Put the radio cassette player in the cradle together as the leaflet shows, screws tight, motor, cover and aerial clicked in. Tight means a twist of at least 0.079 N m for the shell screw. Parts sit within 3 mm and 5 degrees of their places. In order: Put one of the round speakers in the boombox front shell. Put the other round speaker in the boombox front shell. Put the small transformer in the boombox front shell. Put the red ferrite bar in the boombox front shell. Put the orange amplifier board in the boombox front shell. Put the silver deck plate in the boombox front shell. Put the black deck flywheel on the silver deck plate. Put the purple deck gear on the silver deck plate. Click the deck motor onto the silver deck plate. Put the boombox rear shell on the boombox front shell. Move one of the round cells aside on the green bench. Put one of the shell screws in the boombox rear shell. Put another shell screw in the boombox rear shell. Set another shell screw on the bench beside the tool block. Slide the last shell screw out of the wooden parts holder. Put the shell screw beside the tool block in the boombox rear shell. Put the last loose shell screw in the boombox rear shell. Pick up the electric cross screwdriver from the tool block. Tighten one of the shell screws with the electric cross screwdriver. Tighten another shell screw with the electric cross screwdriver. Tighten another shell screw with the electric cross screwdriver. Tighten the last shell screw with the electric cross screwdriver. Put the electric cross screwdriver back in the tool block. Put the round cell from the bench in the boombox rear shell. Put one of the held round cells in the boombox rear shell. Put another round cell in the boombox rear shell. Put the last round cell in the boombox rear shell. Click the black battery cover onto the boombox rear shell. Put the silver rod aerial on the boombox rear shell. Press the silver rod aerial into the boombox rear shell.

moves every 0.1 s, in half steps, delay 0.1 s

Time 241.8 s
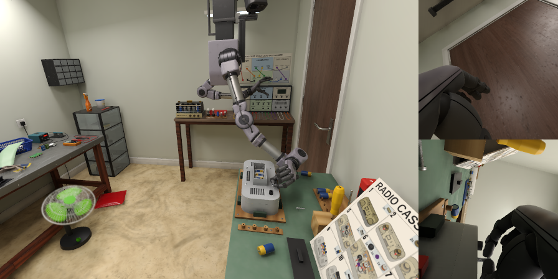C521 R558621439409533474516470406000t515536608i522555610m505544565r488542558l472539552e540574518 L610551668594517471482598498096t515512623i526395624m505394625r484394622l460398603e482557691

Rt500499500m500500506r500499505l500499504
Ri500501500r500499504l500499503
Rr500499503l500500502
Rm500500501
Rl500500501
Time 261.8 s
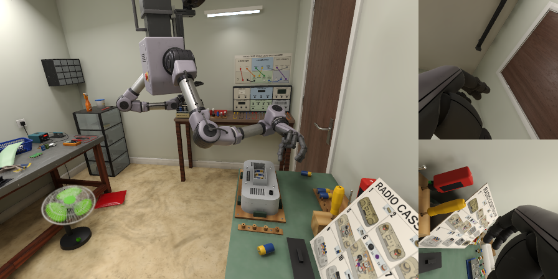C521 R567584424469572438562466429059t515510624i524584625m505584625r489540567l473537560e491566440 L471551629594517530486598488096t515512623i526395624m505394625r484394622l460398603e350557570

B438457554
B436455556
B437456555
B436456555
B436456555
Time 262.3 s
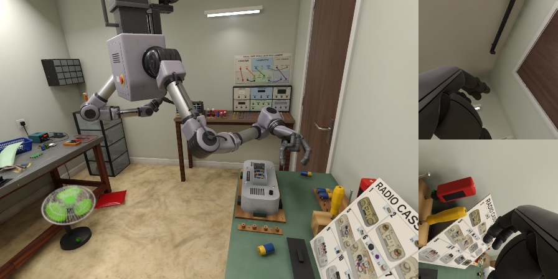C521 R569584417482572433575466444059t515510624i524584625m505584625r489540567l473537560e491566418 L433551598586517549489598486096t515512623i526395624m505394625r484394622l460398603e326557516

B437456554
B438456554
B437456555
B438456554
B439457553
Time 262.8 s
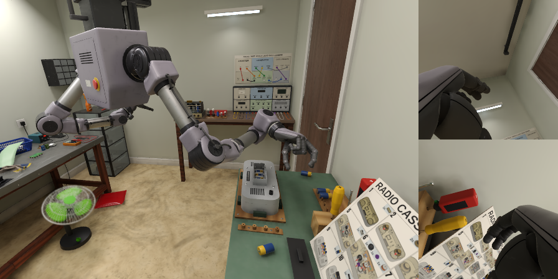C521 R571584411494572431584466458059t515510624i524584625m505584625r489540567l473537560e494566400 L405551565576517563492598484096t515512623i526395624m505394625r484394622l460398603e316557471

B440458553
B441459552
B442461550
B445463546
B447464545
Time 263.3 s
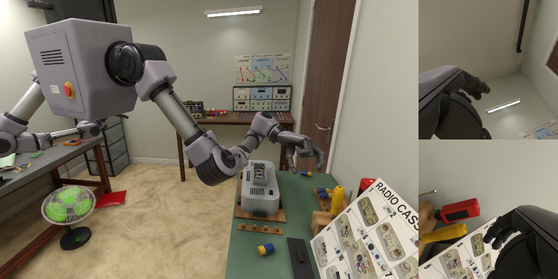C521 R575584405508572431591466475059t515510624i524584625m505584625r489540567l473537560e501566380 L382551524562517577495598483096t515512623i526395624m505394625r484394622l460398603e313557415

B449465544
B451466543
B452467542
B455469539
B457471537
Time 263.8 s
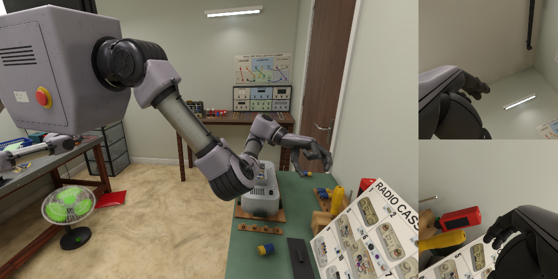C521 R579584401519572433594466490059t515510624i524584625m505584625r489540567l473537560e510566364 L369551488549517586498598482096t515512623i526395624m505394625r484394622l460398603e319557368

B459472535
B462475532
B465477530
B468479528
B471480525
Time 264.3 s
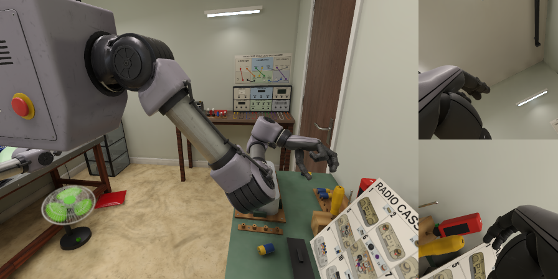C521 R583584399528572436594466503059t515510624i524584625m505584625r489540567l473537560e521566352 L363551456537517592500598482096t515512623i526395624m505394625r484394622l460398603e330557328

B473482522
B477485519
B480487517
B484490514
B487492511
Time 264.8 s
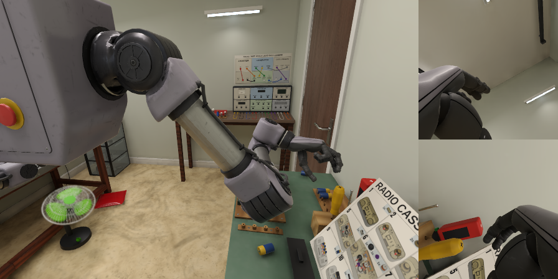C521 R585584397532572438594467509059t515510624i524584625m505584625r489540567l473537560e526566347 L362551439530517594501598482096t515512623i526395624m505394625r484394622l460398603e337557312

B490494509
B493496506
B496498503
hold
hold
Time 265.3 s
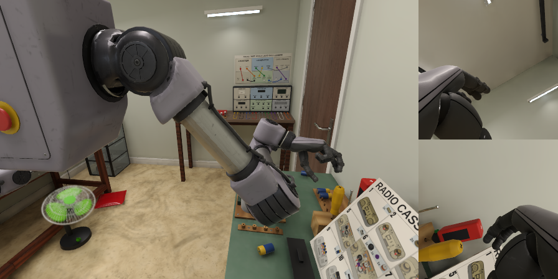C521 R586584397534572440593467512059t515510624i524584625m505584625r489540567l473537560e528566344 L362551432527517595502598482096t515512623i526395624m505394625r484394622l460398603e340557304

R510500500503502500500
R523498497507504502500
R545496492514508504500
R563496489521510507500
R577494488525512509500
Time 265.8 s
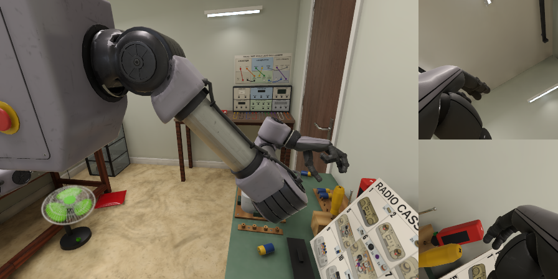C521 R590584396531576442594468507059t515510624i524584625m505584625r489540567l473537560e532562343 L362551432528517595502598482096t515512623i526395624m505394625r484394622l460398603e340557304

R584494487527514509500
R584494487527516509500
R575494489525514509500
R561496490521510507500
R548496493517508505500
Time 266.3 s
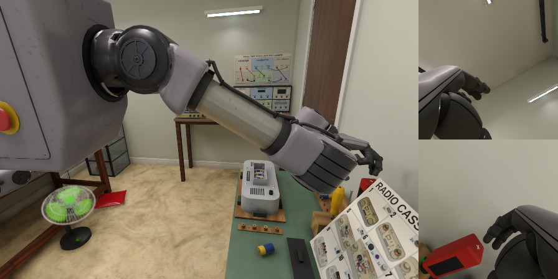C521 R612583393517590460596476487059t515510624i524584625m505584625r489540567l473537560e550539339 L362551432528517595502598482096t515512623i526395624m505394625r484394622l460398603e340557304

R532498495511506504500
R519500498507502502500
R507500499
R503500500
hold
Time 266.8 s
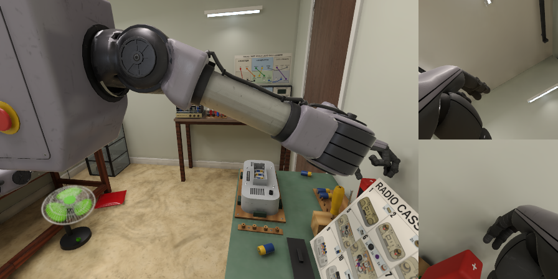C521 R618583392513593466596480482059t515510624i524584625m505584625r489540567l473537560e552535338 L362551432528517595502598482096t515512623i526395624m505394625r484394622l460398603e340557304

R500500500
hold
hold
R497510500502502499500
R497522500
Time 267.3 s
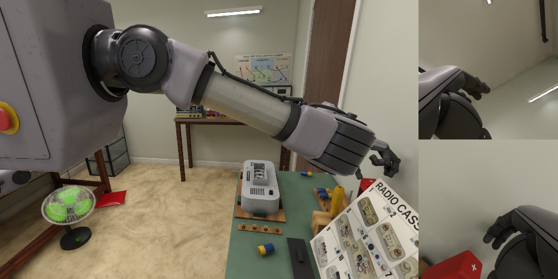C521 R619583392514593466596479482059t515510624i524584625m505584625r489540567l473537560e552535338 L362551432527517595502598482096t515512623i526395624m505394625r484394622l460398603e340557304

R497532500
R497534500
R498536501
R500536500
R500530500
